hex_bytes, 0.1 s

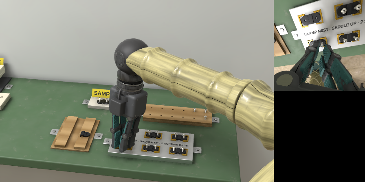R -32 686 836, -10 98 -14, 79 0 -62, 13. Camera 1533, 0 54 84, 100 0 0

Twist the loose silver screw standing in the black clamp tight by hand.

8098077FE7FE8037D4E2D
